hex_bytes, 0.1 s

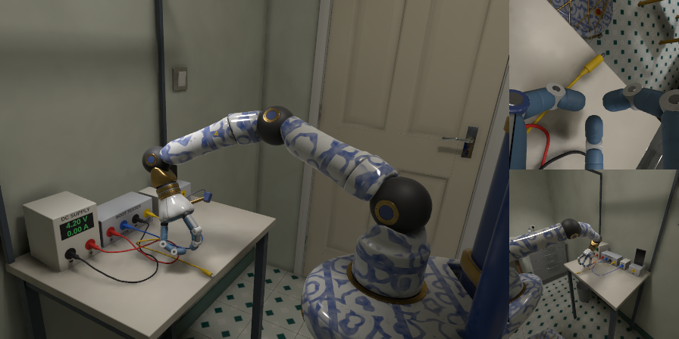R -138 507 803, 41 83 -38, -27 -29 -92, 20, tips 0 -18 133, 16 9 133, -16 9 133. Base. Camera 564, 2 33 94, 100 -5 0

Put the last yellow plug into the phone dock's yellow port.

8387E7869800800800DAC800800800800800800800800800800800800
